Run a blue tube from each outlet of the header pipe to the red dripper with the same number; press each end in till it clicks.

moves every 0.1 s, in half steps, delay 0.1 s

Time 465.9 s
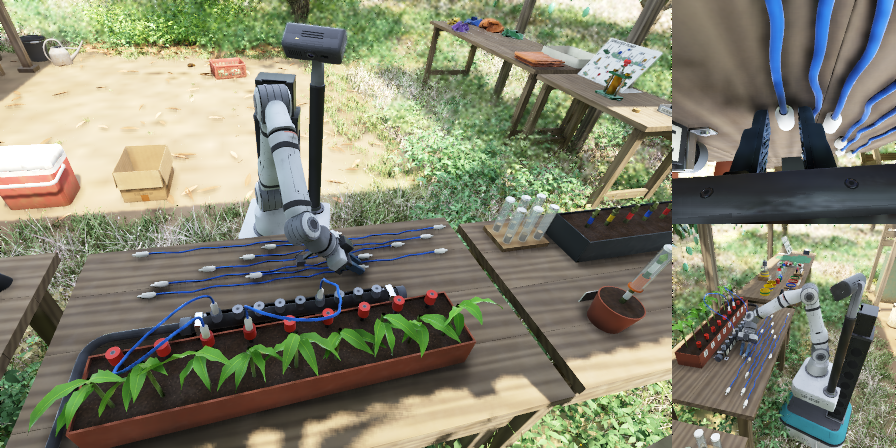C540 R534679420569571516478500598019e468590487

hold
hold
R501504497
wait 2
R501494497
R501482497
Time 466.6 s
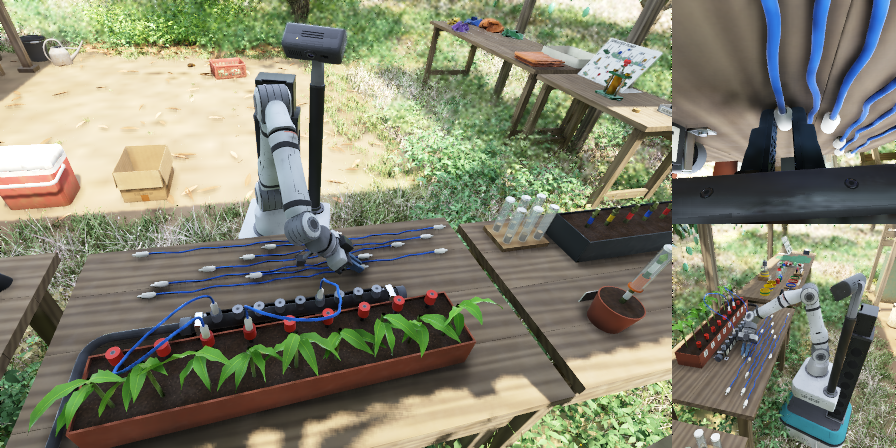C540 R534679420569571516478500598012e468590487

R500466500498498501500
R497458499494494502500
R496458495489490506500
R497464492483488511500
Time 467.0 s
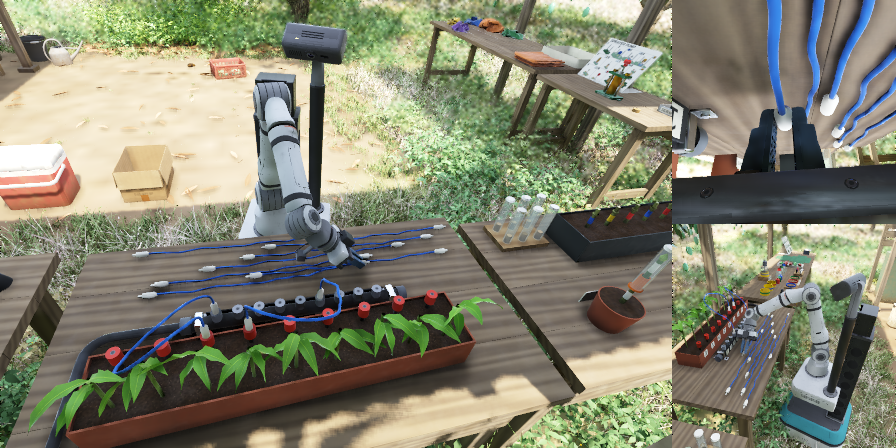C540 R534672419567572515475503597012e467589491

R497476491480484514500
R496484489476480515500
R493490488474478516500
R493488488472478517500
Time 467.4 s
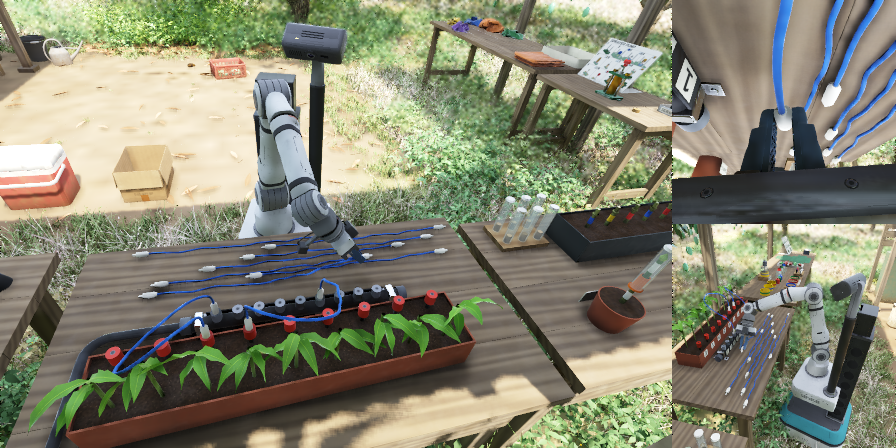C540 R533667417558581511462515591012e467588493

R494488485472478517500
R495490487473478519500
R493490488475478518500
R494488485474478516500
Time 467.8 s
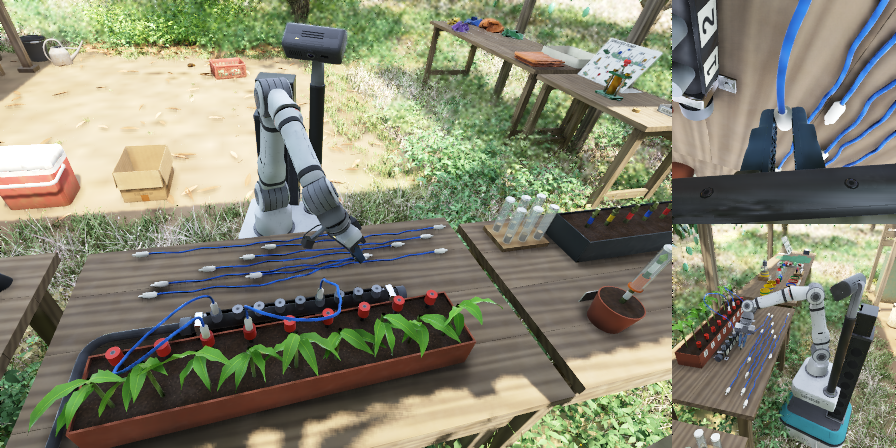C540 R532665415547588503447525581012e467588495

R494488485472478517500
R495488487472478517500
R494488485472478517500
R494488485475478518500
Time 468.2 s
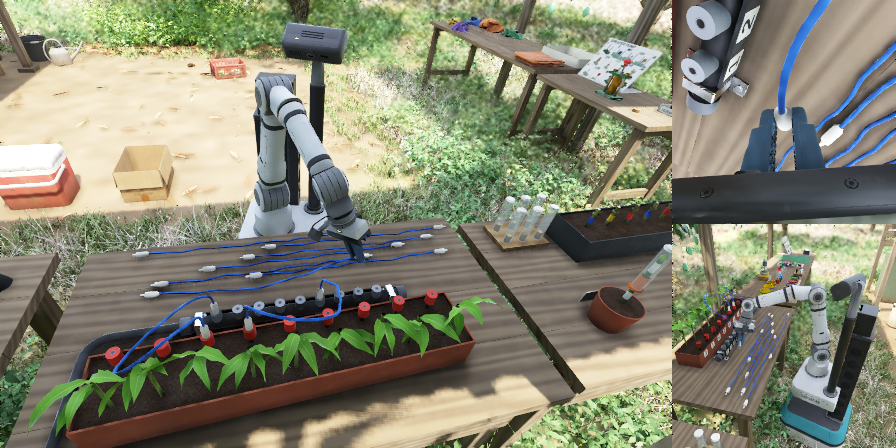C540 R531662411534593490429533562012e468587498

R494486485475478518500
R494486485474480516500
R496486484472480517500
R496486484473478519500
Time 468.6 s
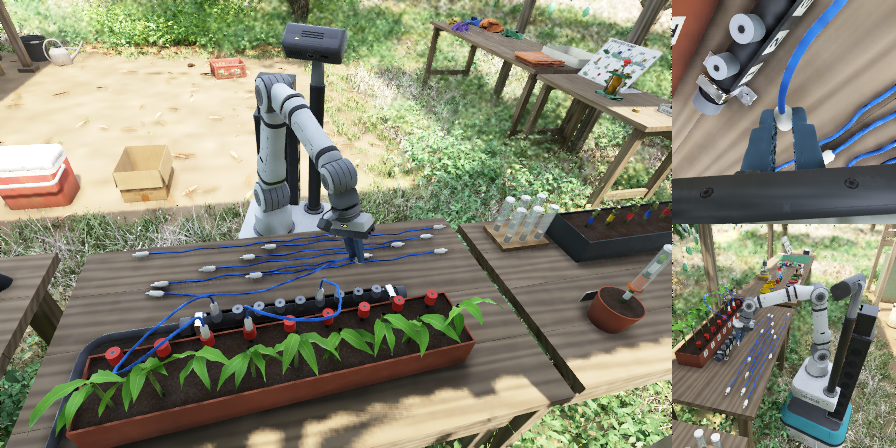C540 R530659408525594477416533543012e467587501

R496486484473478519500
R494486485474478516500
R497484486474478516500
R496484484472478517500
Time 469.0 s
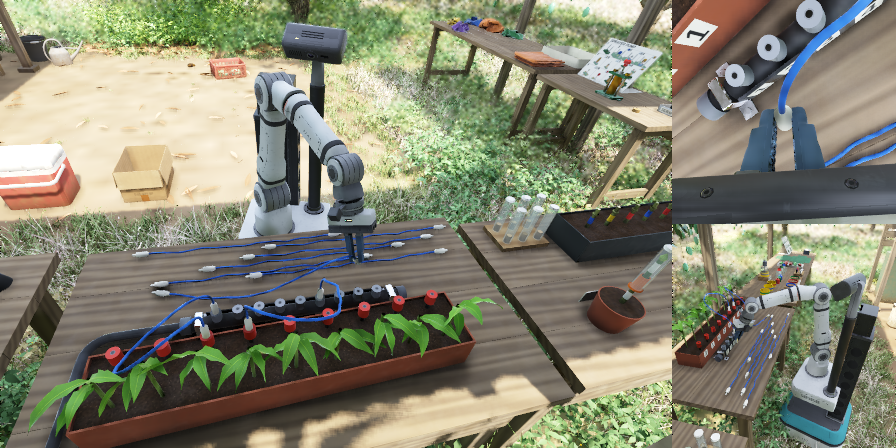C540 R529656404518590462406528521012e466586504

R496486484472478517500
R496484484474478516500
R499482485475478518500
R499484485473480519500
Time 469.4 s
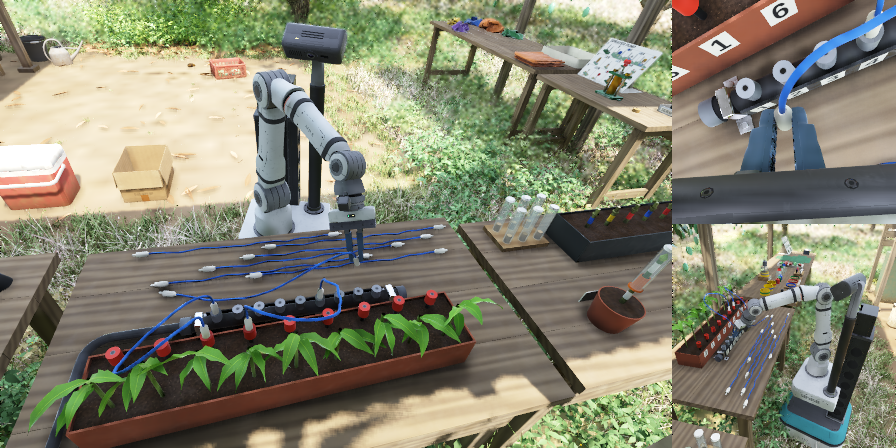C540 R528653401515583447402518500012e465586507

R499486485474480516500
R499488481476480515500
R502498476479482512500
R504510471484488508500
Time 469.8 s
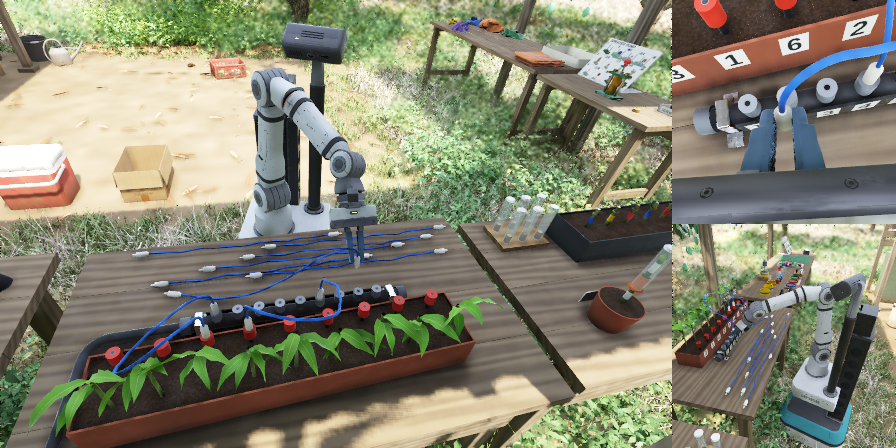C540 R528650397515574434402504483012e464586508

R506518466491492505500
R506522466495496504500
R505522473
R504516482
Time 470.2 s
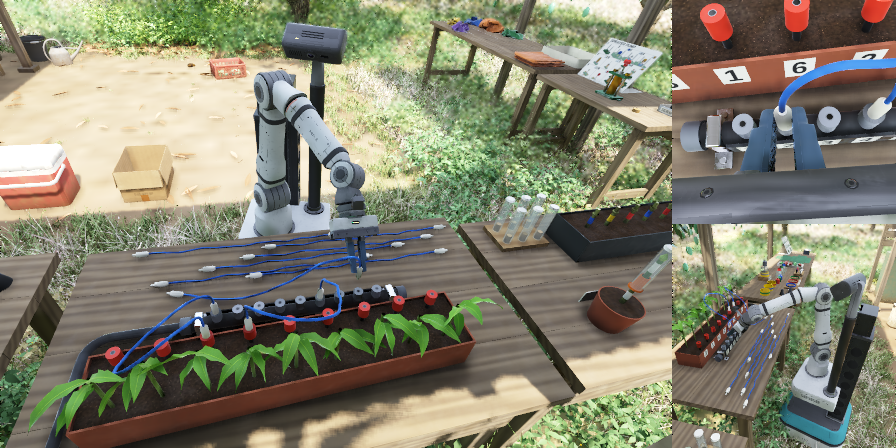C540 R529654391515570431402499478012e467586504

hold
hold
hold
hold
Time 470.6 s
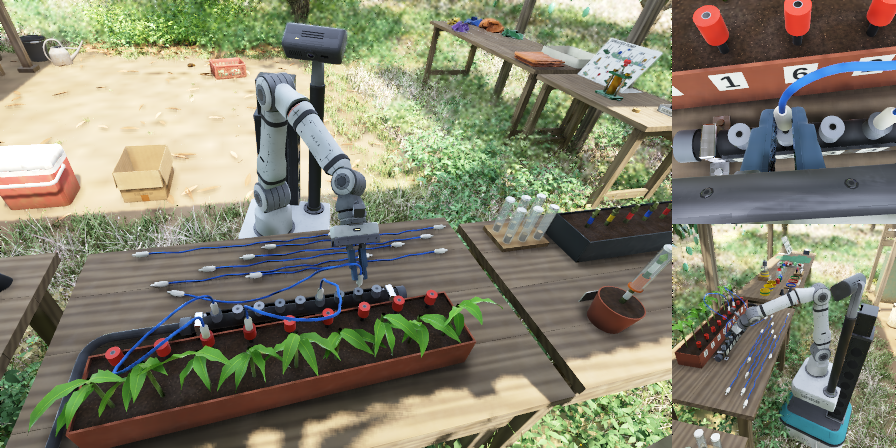C540 R530656389515570430402499478012e468587502

hold
R500500500
hold
hold
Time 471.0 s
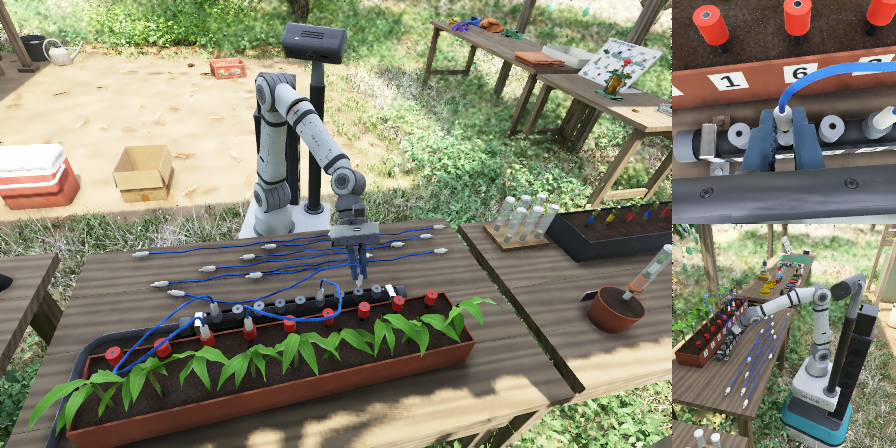C540 R530656389515570430402499478012e468587502

hold
hold
hold
hold
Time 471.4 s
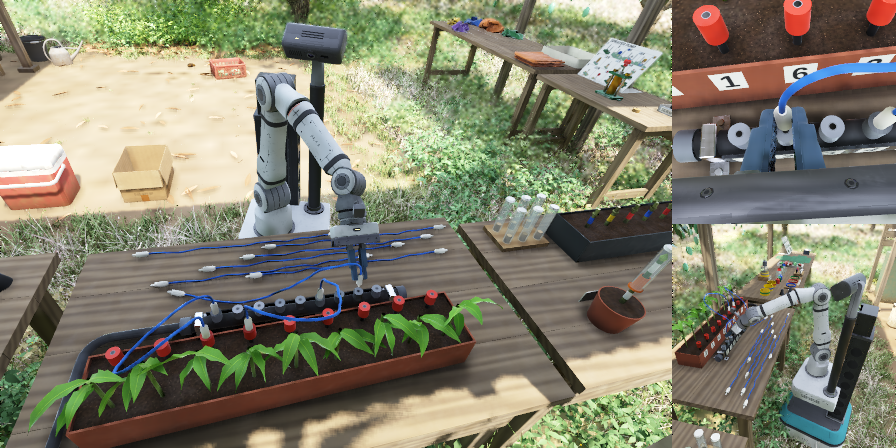C540 R530656388515570430402499478012e468587502

hold
R500506500
R502512499
R502516499
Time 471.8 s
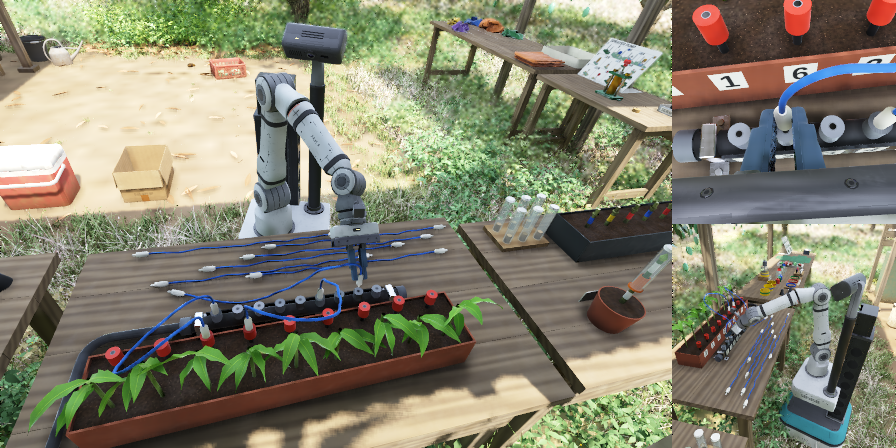C540 R530657388515570430402499478012e468587501

R502518499
R500516500
R500512500
R500508500
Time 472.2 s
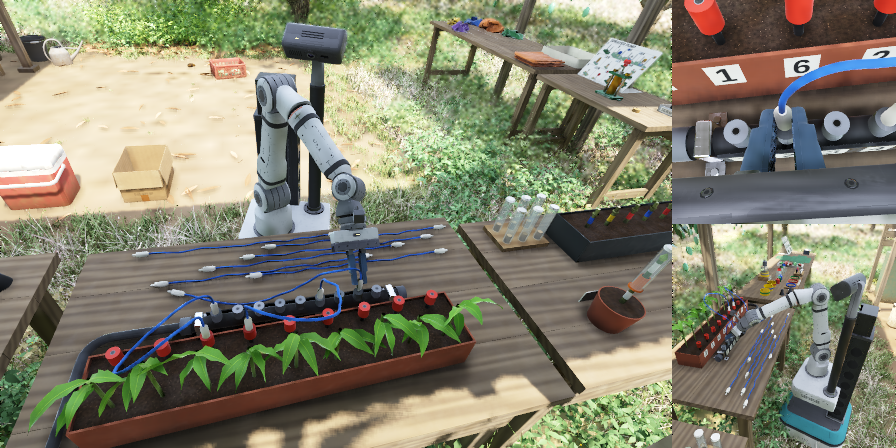C540 R530660388515570430402499478012e469587500

R500508500
hold
hold
R501516497504500500500
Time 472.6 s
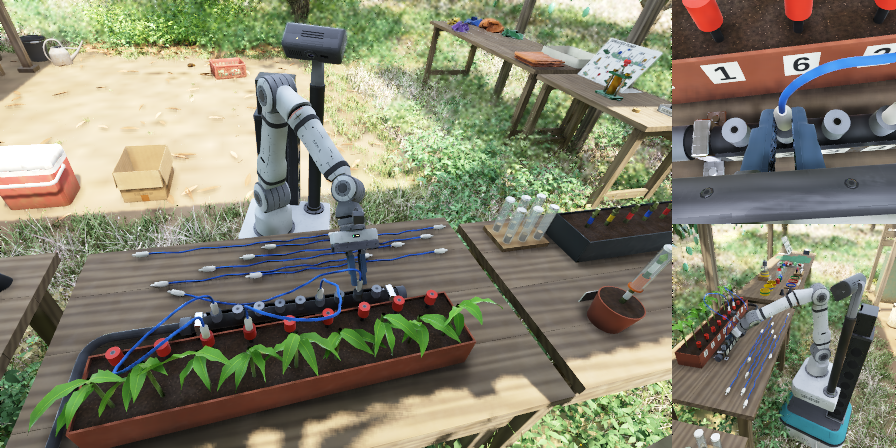C540 R530661388515569430402499478012e469587500

R501526497
R500538496505500502500
R502546495507500502500
R502548493
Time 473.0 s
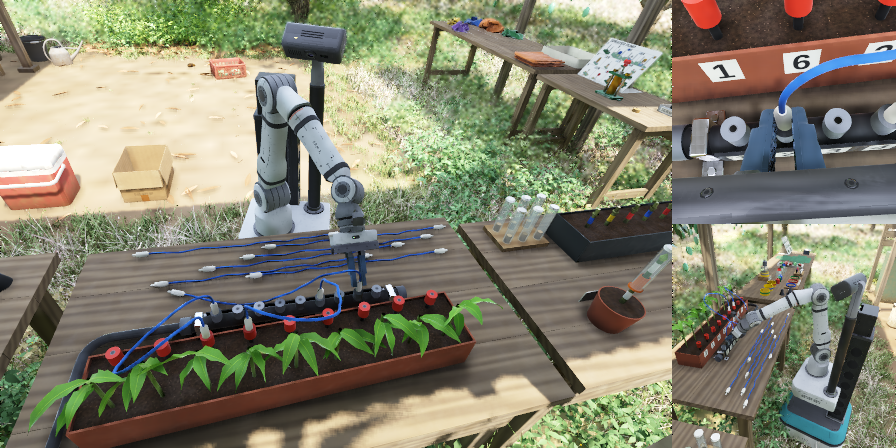C540 R530662388516569430403499478012e470587499

R502548493510500503500
hold
hold
R500530496507500502500
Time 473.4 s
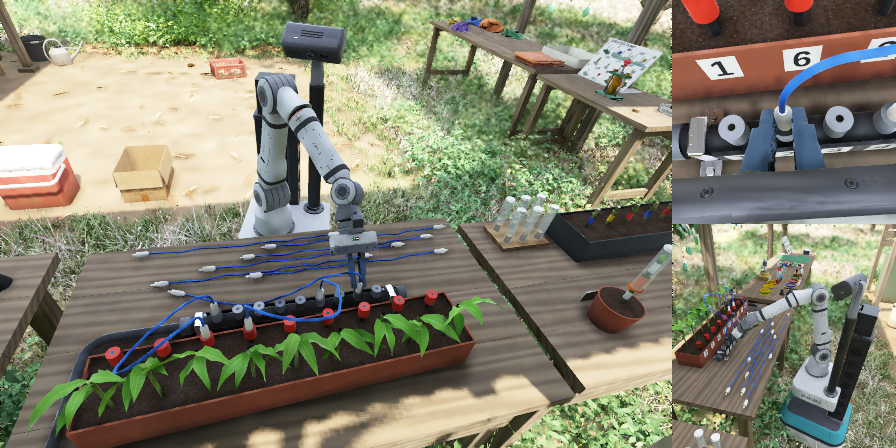C540 R530663388516570430403500478012e470587499

R499518498505500502500
R500508500503500501500
R500498500501500502500
R501496502
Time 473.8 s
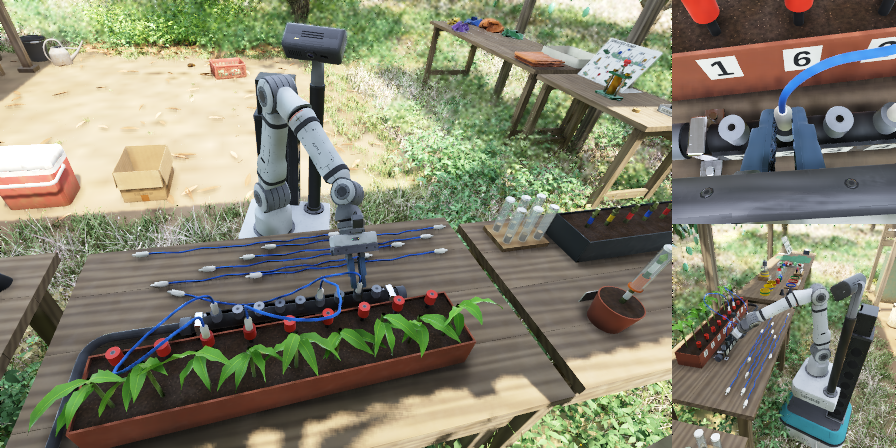C540 R530663388516570430403500478012e470587500

hold
hold
R499496503500500500516
hold
hold
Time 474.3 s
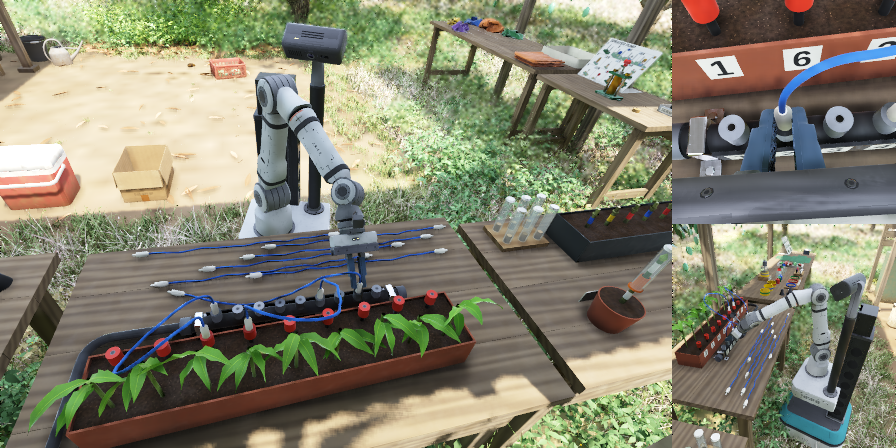C540 R530663388516570430403500478014e469587500

R500498500
hold
hold
hold
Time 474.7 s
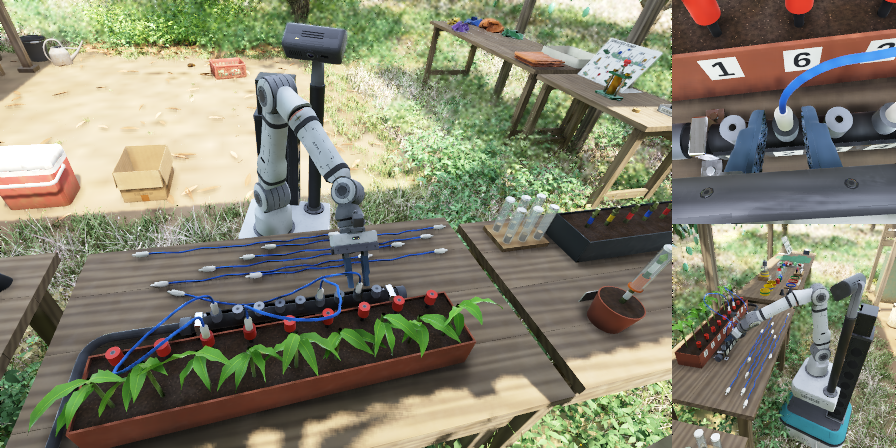C540 R530663388516570430403499478028e469587500

hold
R498494507
R495486517
R493476533501498504500
R490470548505494509500
R485466563511490513500
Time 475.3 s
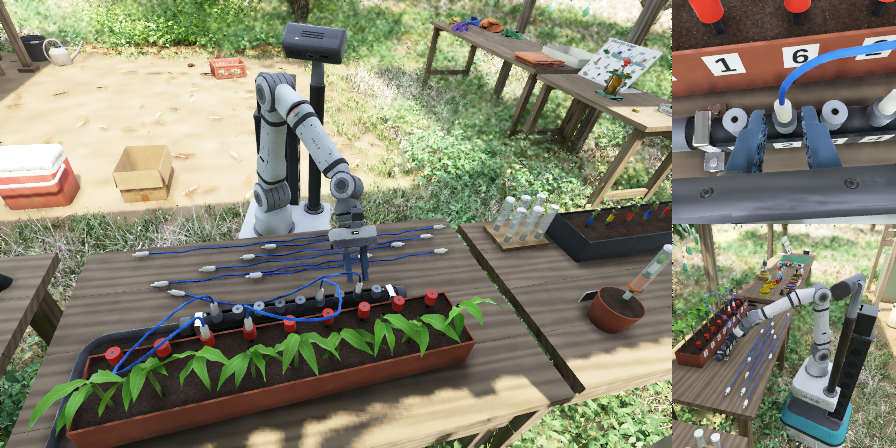C540 R529660392515570431403499477028e467587503

R480466573516488515500
R474472574520484520500
R467478566522482524500
R452484548522482526500
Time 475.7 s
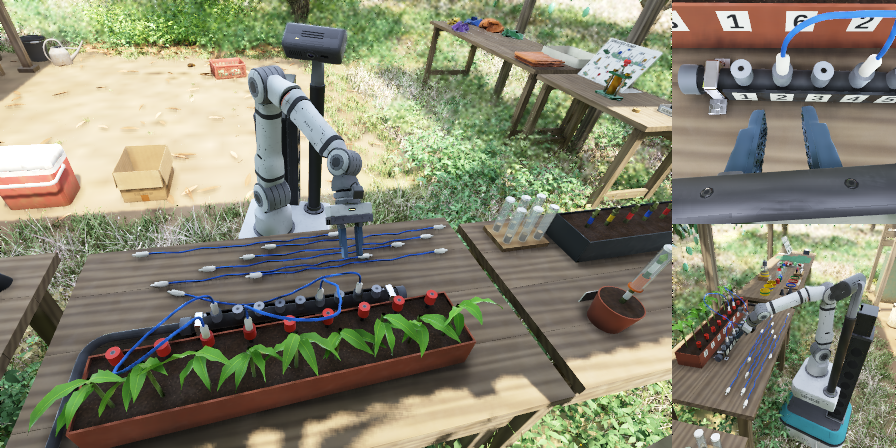C540 R524652409512580442407489466028e459585515

R438488529522482526500
R424492509522482526500
R413494496522482526500
R409496489524482525500
